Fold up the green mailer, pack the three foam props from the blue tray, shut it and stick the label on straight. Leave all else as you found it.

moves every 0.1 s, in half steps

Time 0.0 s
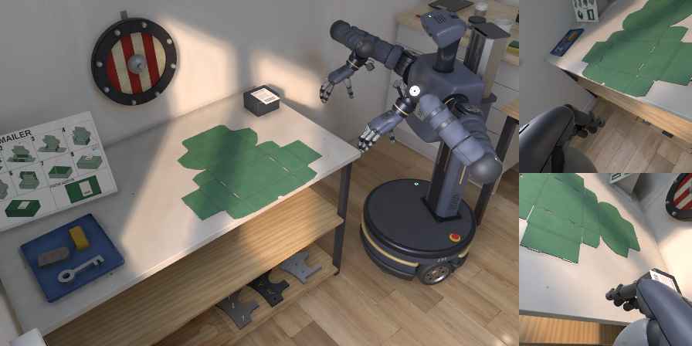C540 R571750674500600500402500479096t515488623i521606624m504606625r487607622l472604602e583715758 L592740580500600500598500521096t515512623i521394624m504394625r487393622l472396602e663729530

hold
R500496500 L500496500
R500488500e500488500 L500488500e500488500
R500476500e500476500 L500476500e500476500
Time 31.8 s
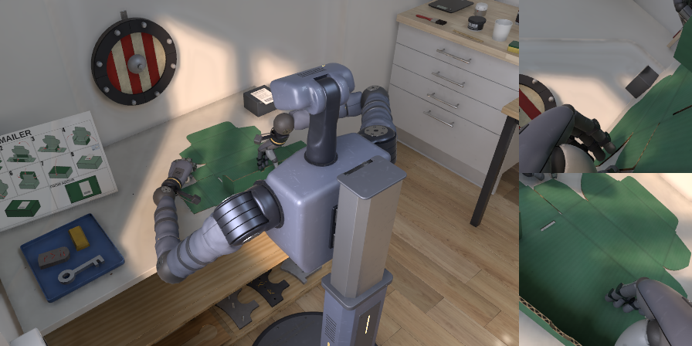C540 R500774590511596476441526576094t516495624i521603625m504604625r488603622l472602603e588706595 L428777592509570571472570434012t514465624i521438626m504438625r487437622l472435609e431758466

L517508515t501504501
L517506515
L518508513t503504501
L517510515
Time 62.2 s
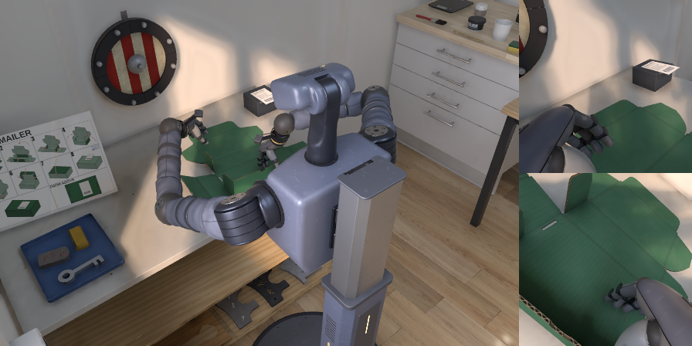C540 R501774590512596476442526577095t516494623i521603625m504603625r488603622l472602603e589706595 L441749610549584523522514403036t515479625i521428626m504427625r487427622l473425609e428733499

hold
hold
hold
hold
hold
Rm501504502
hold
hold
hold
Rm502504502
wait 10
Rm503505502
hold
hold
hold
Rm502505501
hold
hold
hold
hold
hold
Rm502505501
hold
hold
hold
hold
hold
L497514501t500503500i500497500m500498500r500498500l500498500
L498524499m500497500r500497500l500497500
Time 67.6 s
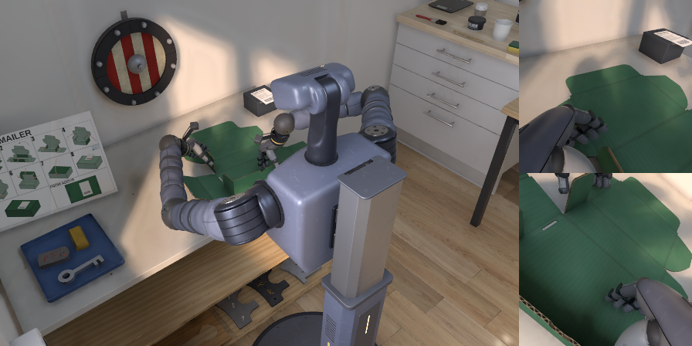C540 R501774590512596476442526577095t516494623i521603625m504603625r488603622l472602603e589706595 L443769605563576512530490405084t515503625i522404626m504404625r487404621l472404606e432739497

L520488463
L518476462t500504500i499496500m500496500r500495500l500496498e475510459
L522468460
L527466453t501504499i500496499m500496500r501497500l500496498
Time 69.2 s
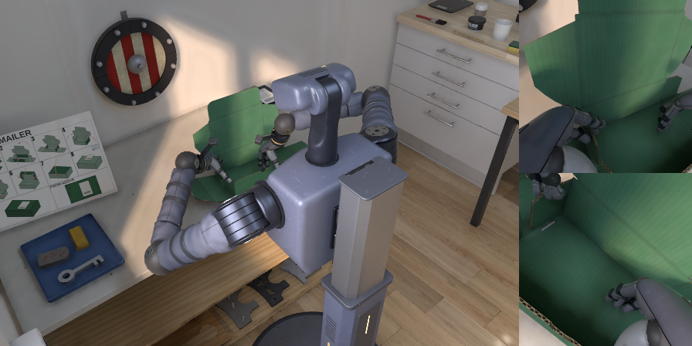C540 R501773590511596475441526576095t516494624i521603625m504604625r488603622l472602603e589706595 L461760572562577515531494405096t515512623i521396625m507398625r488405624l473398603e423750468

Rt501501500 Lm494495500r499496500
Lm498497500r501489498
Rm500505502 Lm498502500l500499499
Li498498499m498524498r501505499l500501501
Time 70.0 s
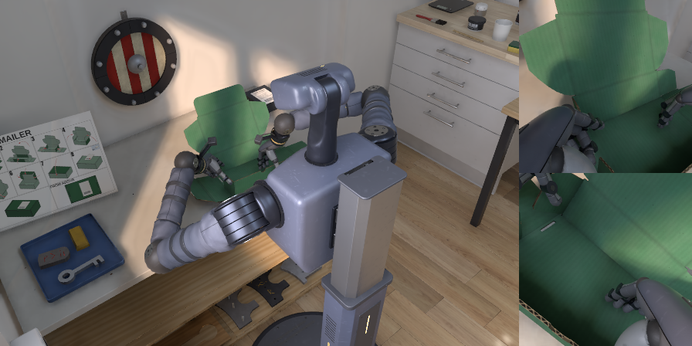C540 R501773590511596476441526576095t516493623i521603625m504603626r488603622l472602603e589706595 L461762573563576512531490405072t515512623i518396625m505454588r489457591l478453596e423749469

Rt500502501 Li497498499m501503491l501508467
Rm500506501 Lm500501494
Lm500500495r501500498l501500498
Lr500499496l501500497
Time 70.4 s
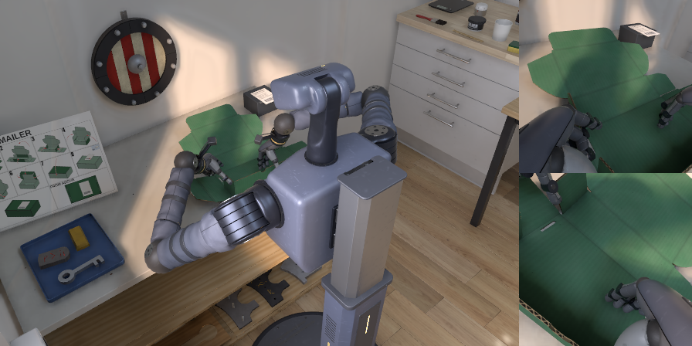C540 R501773590511596475441526576096t516492623i521603625m504603625r488603622l472602603e589706595 L461762573564576512531490405072t515512623i515395624m506456575r490461570l479461563e423749469

Rt501503500
Rm501506501 Lr500500498l500500498
Lr500500499
hold
Rt500502501
hold
Rt500502501m500507500
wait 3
Rt500502500
hold
hold
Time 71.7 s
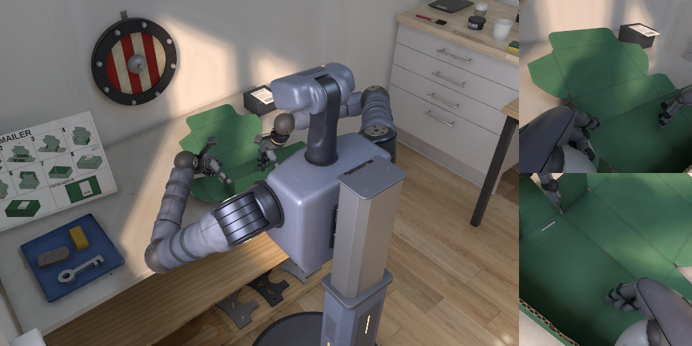C540 R501774590512596475441527576095t516493623i521603625m504603625r488603622l472602603e589706595 L461762573564576512531490405072t515512623i515394624m506456574r490460566l479461560e423749469

Rm501506502
hold
hold
hold
hold
hold
Rm501507501
hold
hold
hold
hold
hold
Rm500508501
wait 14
Rm501509501
hold
hold
hold
Rm501509501
hold
hold
hold
hold
hold
hold
hold
hold
hold
Rm500510501
hold
hold
hold
Rm501510500
hold
hold
Rm501510499
hold
Rm501510499
Rm501510500
hold
hold
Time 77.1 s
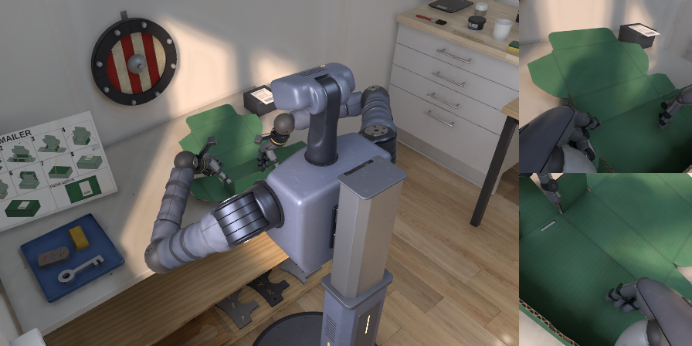C540 R501774590512596475441527576095t516493623i521603625m504604625r488603622l472602603e589706595 L461762573564576512531490405072t515512623i515394624m506456574r490460566l479461560e423749469

L487488500498498499500
L470464494498496499500
L437458487500496496500
L404472482500498491500
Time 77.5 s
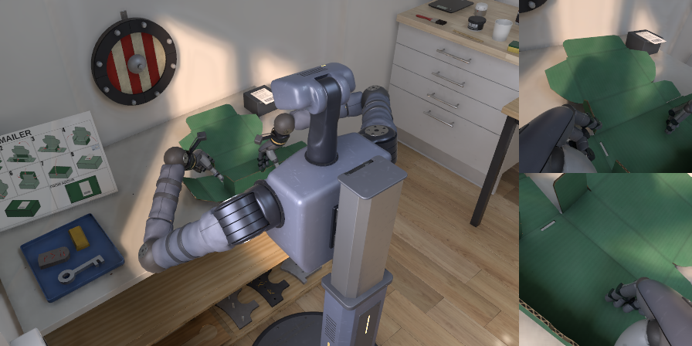C540 R501774590512596475441527576095t516493623i521603625m504604625r488603622l472602603e589706595 L451754570565575514533489406072t515512623i515394624m506456574r490460566l479461560e420746467

Rm500510501 L382488482500500487500
L376502484500502487500
L390526488502502487500
L409552495506502487500
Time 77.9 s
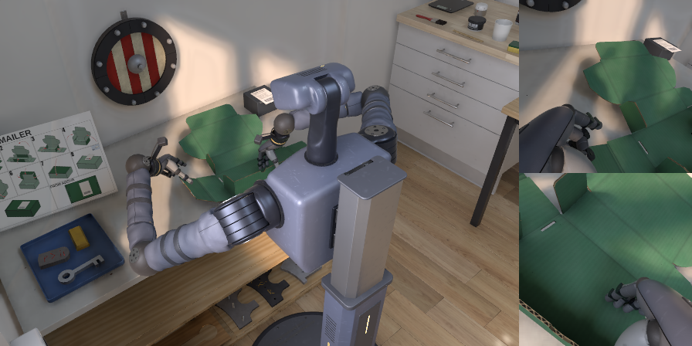C540 R501773590512596475441527576095t516493623i521603625m504603625r488603622l472602603e589706595 L426756566572568514531487406072t515512623i515394624m506456574r490460566l479461560e416742461

L434578503508502488500
L455598509509502491500
L479590516509500495500
L502564523508500497500
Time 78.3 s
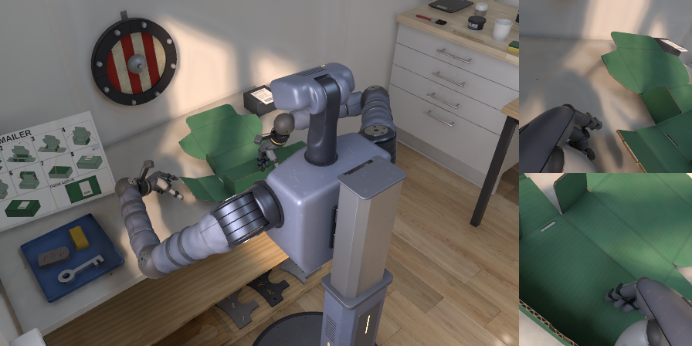C540 R501773590512596475441527576095t516493623i521603625m504603625r488603622l472602603e589706595 L419774567577562518529492405072t515512623i515394624m506456574r490460566l479461560e420748463

Rm501510500 L519536529
L530518535502500501500
L540506546497500501500
L550502562492500498500
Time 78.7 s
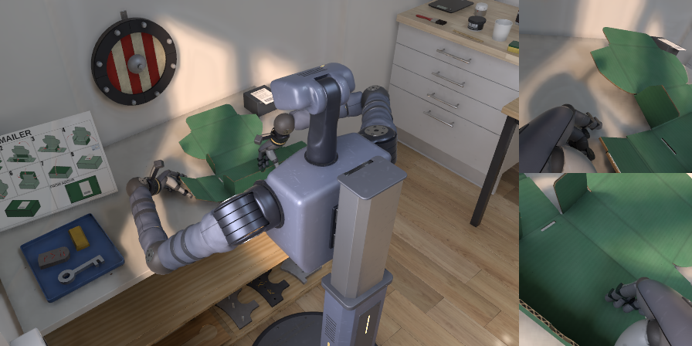C540 R501773590512596475441527576095t516493623i521603625m504604625r488603622l472602603e589706595 L427776575577561518528493404072t515512623i515394624m506456574r490460566l479461560e424750469

L557500575488498497500
L562500579487498496500
L568500571488500497500e518486562
L573500560492500498500
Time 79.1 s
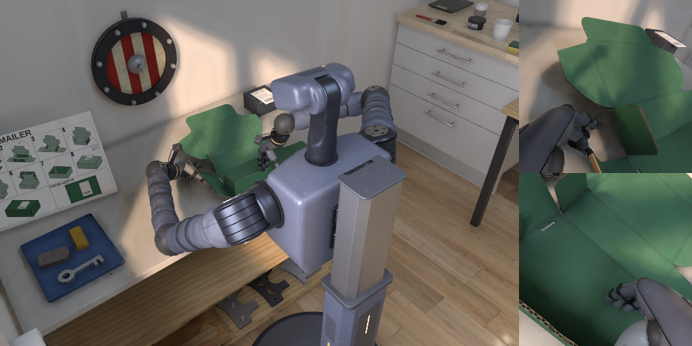C540 R501773590511596476441526576095t516493623i521603625m504604625r488603622l472602603e589706595 L441776590579561513528484405072t514513623i515394624m506456574r490460566l479461560e428748483

L558488542492498494500
L534466521490494484500
L522448509487492476500t505499501
Rm502510500 L519442503484492470500t506499501
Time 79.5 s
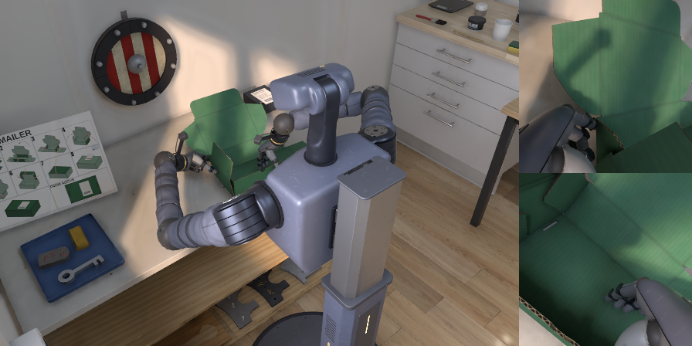C540 R500773590512596476442527577095t516493623i521603625m503604625r488603622l472602603e589706595 L449767593585551512530472409073t512513623i513394623m506456574r490460566l479461560e430746487

L519448494485494471500t506499501i503500501
Rm503509500 L521458484492498476500t505499501i504501501
Rt499501500 L520468477498498481500
L523478476502498487500i505505503
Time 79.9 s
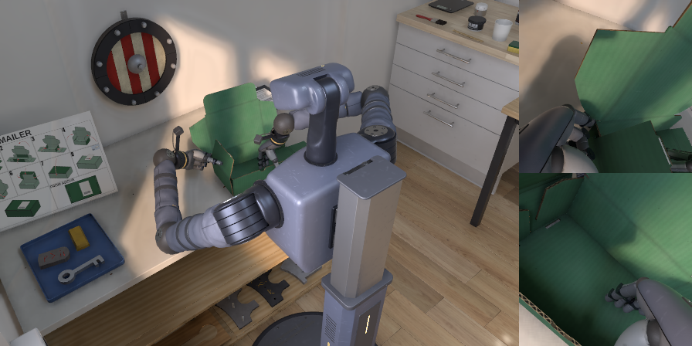C540 R501773590512596476442526577096t516493623i521603625m502605625r488603622l472602603e589706595 L453760589592537513528461412074t517512623i512389621m506456574r490460566l479461560e429747484

Rm504508501 L528490485507486495500i506507504
Rm505508501 L533498496513466502500i506509504
Rm505508501 L534504499519458507500t499500500i506510505
L530508499525464512500i506509504
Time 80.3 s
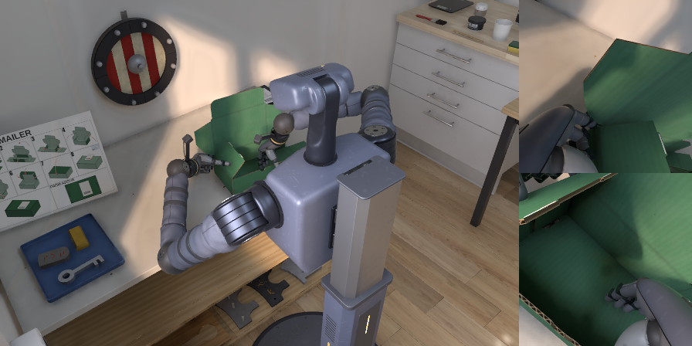C540 R501773590512596476442526577096t516493623i521603625m503604625r488603622l472602603e589705595 L457760588584537539551470419073t518512623i515392623m506456574r490460566l479461560e431755472

Rm505508501 L522510500528474516500t497500500i505509504
Rm505508501 L515512501527480518500
L513508502520488514500t496498500i504510504
Rm505508501 L510502503512496508500t495498500
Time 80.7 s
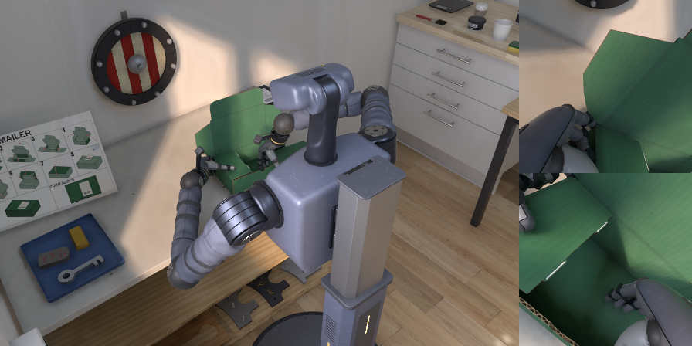C540 R501773590512596476442527577096t516493623i521603625m504604625r488603622l472602603e589706595 L458763588574537556564486424075t518514623i515392623m506456574r490460566l479461560e438763465

Li504510504
Lt494496501i504510504
Rm505508501
Lt493495501i504510504
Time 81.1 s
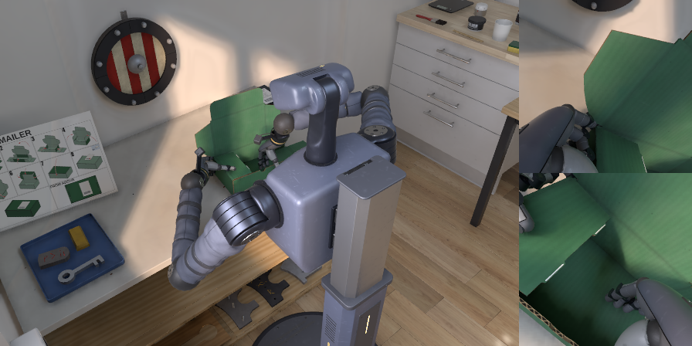C540 R501774590512596476442526577095t516493623i521603625m504603625r488603622l472602603e589706595 L458763588574537556564487424075t517515622i515393623m506456574r490460566l479461560e438763464

hold
Lt493494501i504510504
hold
Lt494494501
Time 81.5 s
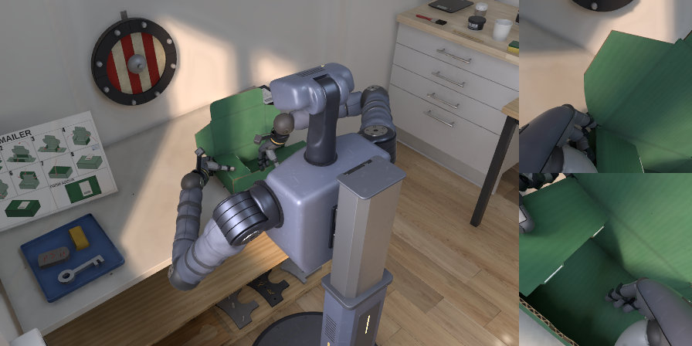C540 R501774590512596476442527577095t516493623i521603625m504603625r488603622l472602603e589706595 L458763588574537557564487425073t516513622i515394623m506456574r490460566l479461560e439763464

Lt494494501i504511504
hold
L510498503t494494500
Rm505509501
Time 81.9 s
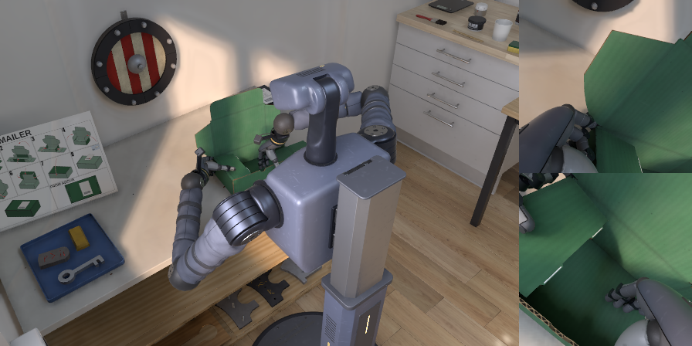C540 R501774590512596476442527577095t516493623i521603625m504603625r488603622l472602603e589706595 L458763588574537557564487425071t515512622i515394624m506456574r490460566l479461560e439763464

Lt494495500
Lt492496500
hold
hold
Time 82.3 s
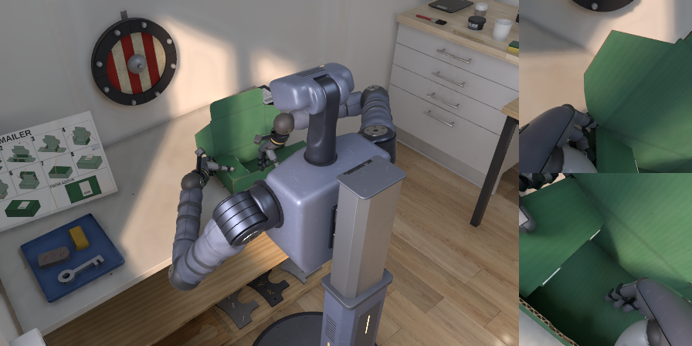C540 R501773590512596476442526577095t516493623i521603625m504603625r488603622l472602603e589706595 L458763588574537557564487425069t513510623i515394624m506456574r490460566l479461560e439763464

Rt499502500 Lt494497500i504511504
Rm504510501 Lt495497500
Lt496497500
Rt499501501 Lt497497500
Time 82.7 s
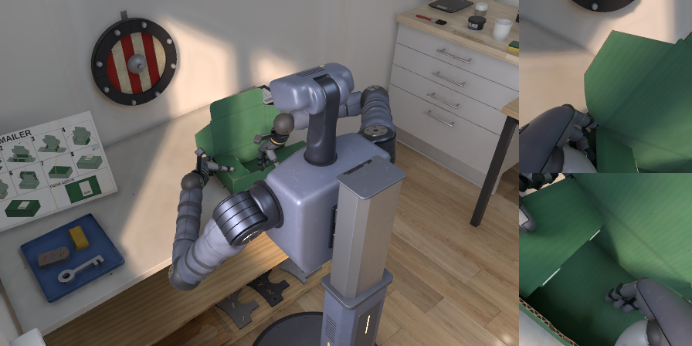C540 R501773590512596476442526577094t515494623i521603625m504603626r488603622l472602603e589705595 L458763588574537557564487425069t513509623i515394624m506456574r490460566l479461560e439763464

Lt498498500
hold
Lt498499500
hold
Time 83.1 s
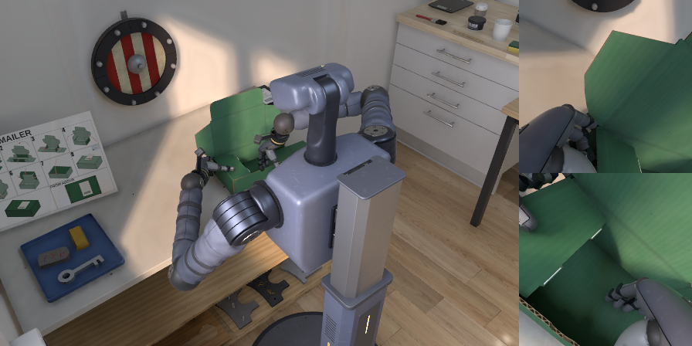C540 R501773590512596476442526577096t515492623i521603625m504603626r488603622l472602603e589705595 L458763588574537557564487425069t516509623i515395624m506456574r490460566l479461560e439763464

Rm504511500 Lt497498500
Li504510503
hold
Rt500502500
hold
R504512493484496492500t501500500i500503499m504514499r500503500l500502499 Li504509503
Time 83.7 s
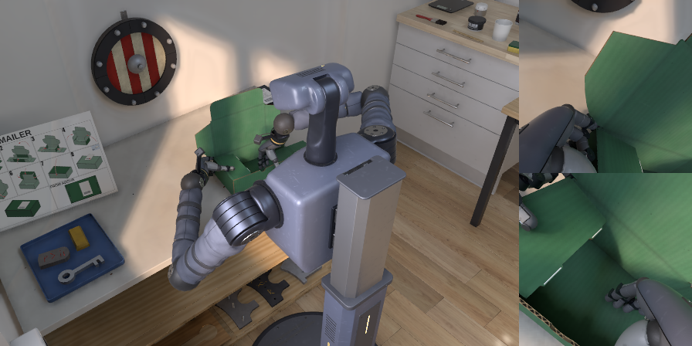C540 R501773590512596476442527577095t515494623i521603625m504603626r488604622l472602603e589705595 L457763588574537557565487425068t516509623i515396624m506456574r490460566l479461560e439763464

R499464493479492488500m504515498
R492424494478484485500m504514498
R487408500487478491500m500502499r500501500 Li502503501
R485418499496468500500t500499500m497492501 Li501500500
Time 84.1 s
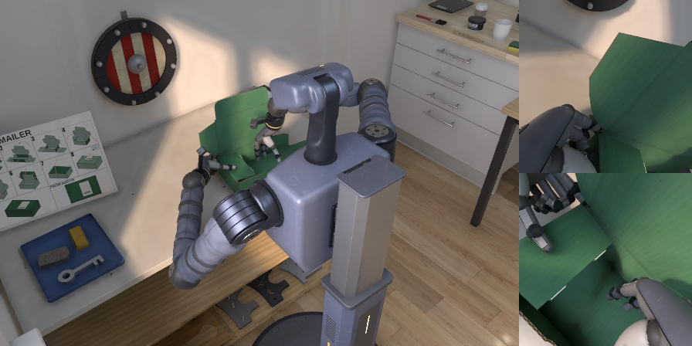C540 R499758589523592469435538566096t516492623i521606624m507616624r488607622l472604602e586700596 L459762588574537556563488424065t517510623i519402627m506456574r490460566l479461560e439763465

R487436500503456508500t499497500m496490501 Li501498499
R485454504509444513500t499496500m498492501 Li501497499
R484470506513436520500 Li500495499
R482478505514432522500e520502496 Li500494498
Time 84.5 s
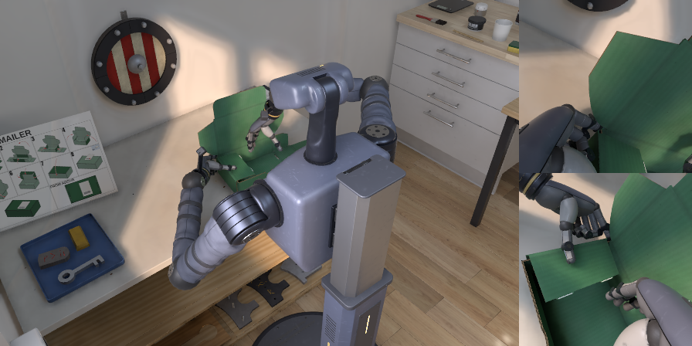C540 R496749591522597486409525533096t515488623i521606624m504607625r488607622l472604602e587697596 L459762588574537556563488423067t517509623i519398625m506456574r490460566l479461560e439763464

R478486505513432524500e512502497 Li499495498
R470496507509436522500 Li499496498
R460506509506440521500 Li498497499
R449514509502442519500 Li498497499
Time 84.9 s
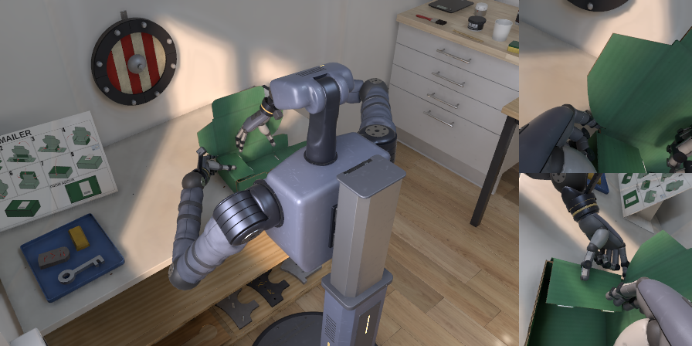C540 R488748593508600500401508488096t515488623i521606624m504606626r488607622l472604602e587699596 L459762588574537556563488424068t517508623i516393623m506456574r490460566l479461560e439763464

R445526507498444517500 Lt494500499
R449538504498452513500 Li499501500
R464550500500472509500
R481548497500488504500 L500498504492500503500t495497500i500504501
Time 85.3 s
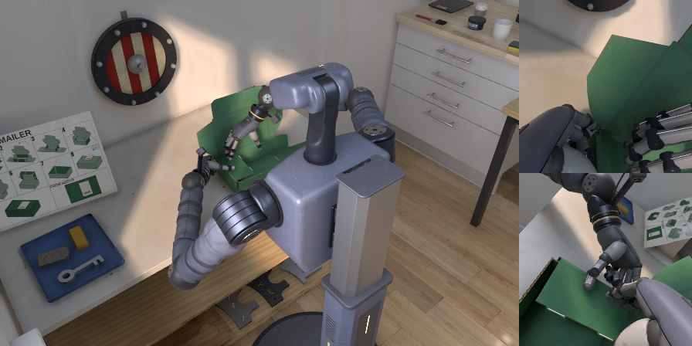C540 R478757593500600500408500460096t515488623i521606624m504606626r488607622l472604602e577707596 L459763588574538556563487424067t517508622i514396624m506456574r490460566l479461560e439763464

R495530497 L497488516468500507500t495497501i501502501
L476480513457500506500t496494502i501503501
R502508501m500501500 L434484481470500498500t500497502i501502500
Rm500501500 L427496444485502495500t502498502e450474458
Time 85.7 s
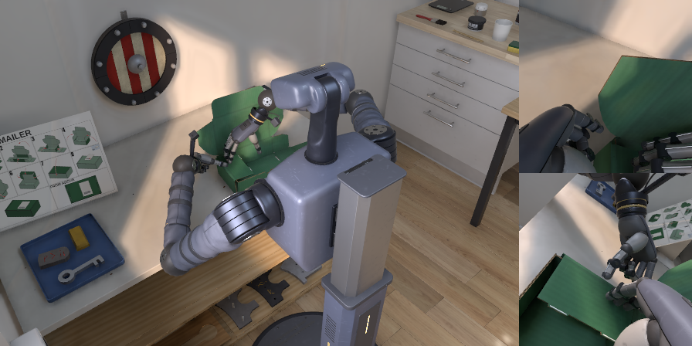C540 R477759594499600499409498459096t515488623i521606624m505607625r488607622l472604602e577709595 L450760586574551545564470429060t512504624i515401625m506456574r490460566l479461560e432757471

L478502418t502500500i500502500e472498426
R504510497 L535504424t502499500e498516430
R506520501 L561504461500500500500t501491501i500510502m500500498r500499499l500500499
R510538503500500500500 L556502494t501496500i500505500m500501500r500499500l500499500
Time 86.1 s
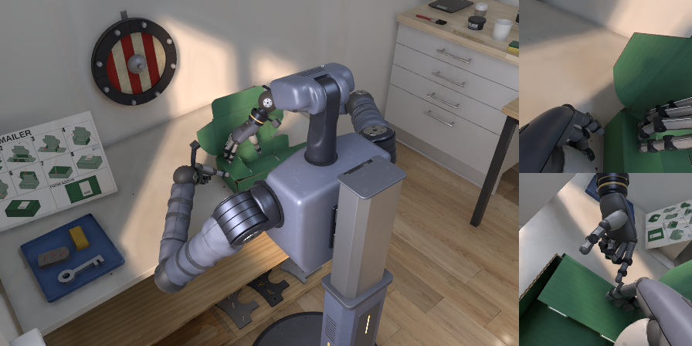C540 R477760593497600500409497459096t515488623i521606624m504606624r488607622l472604602e577710595 L457761573574551544563469429053t515499625i515407626m506456573r490460565l479461559e430758459

R509566504496500507500m500501501e517528493 L528502507t501491501i501510501m500500499r500500499l500500499
R504580502493500510500 L505504507t500503499i500496499m500500501r500500501l500500501
R492566494494500508500 L496502507t500499500i500501500
R484542488496500507500 L499502506t500488500i500512500m500500498r500500498l500500498
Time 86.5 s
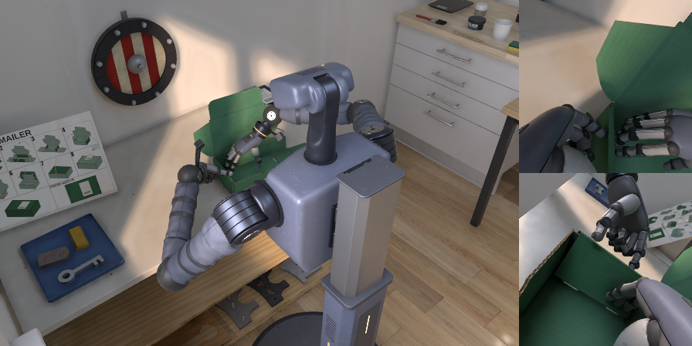C540 R477774593489599495409488460096t515488623i521605624m504607626r488607622l472604602e580718593 L458761575574551544563469429050t515497625i515409626m506456574r490460566l478461560e432759460

R480526486m500499500 L497502505t501472498i502529498m500500497r500500497l501500497
R483514489 Lt503459492i504543492m500500497r500500497
R490506493 Lt500509499i501495499m500500502r500500502l500500502
Ri500504499m500503499 L508500502t497522501i501484500m500500502r500500502l500500502
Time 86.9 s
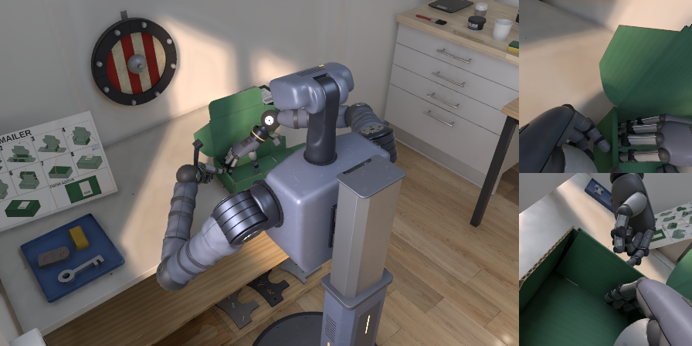C540 R474776592488599495409487460096t515488623i521603625m504603626r488607622l472604602e578720593 L457761575574551544564469430020t517477624i515427625m506457572r490460565l479461558e432759461

Rm500505499 Lt496532501i500475500m500500502r500500502
Ri501505498 Lt499512500i502483499m500500501r500500501
Rm501504499 Lt500501500
Rt500499500i501505498m501504499
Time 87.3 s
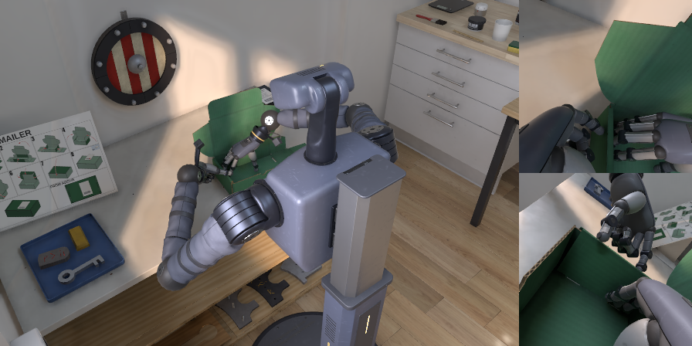C540 R474776592488599495409487460096t515489623i521604625m503605626r488607622l472604602e577720593 L458761575574551544563469429051t515496625i515404624m506457574r490460566l479461559e432759461

Li501501500
Li501503501
Rt500499499i501506497 Li501505501
Li501506501
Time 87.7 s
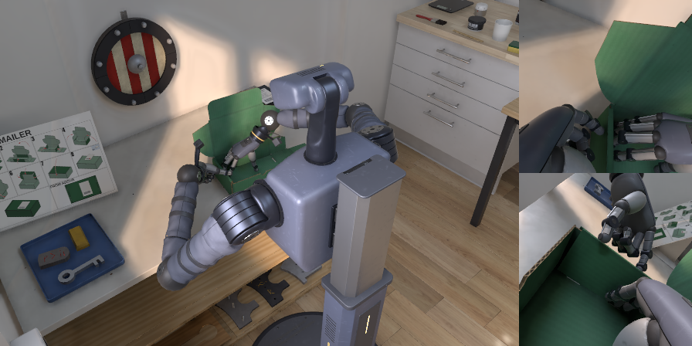C540 R474776592488599495409487460096t515488623i521604625m504606625r488607622l472604602e577720593 L458761575574551544563469429049t515495625i515405625m506457574r490460566l479461559e432759461

Rt501498499m502504499 Li501507501
Li501508501
Ri500506497 Li501509501
Li501509501
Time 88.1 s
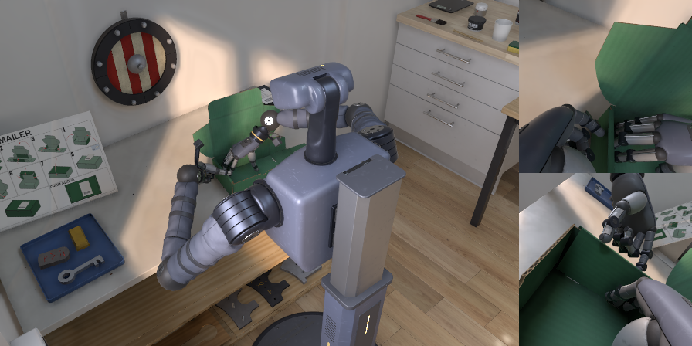C540 R474776591488599495409487460096t516487622i522605624m505606625r488607622l472604602e577720593 L457762575574551544564469429048t515495625i515408625m506457574r490460566l479461559e432759461

Rm500504499 Li501510501
Rt499500500 Li501508501
R488500492i499507497m499504499 L507502495t500497500
R474500485t499501500 L509502487i501506500
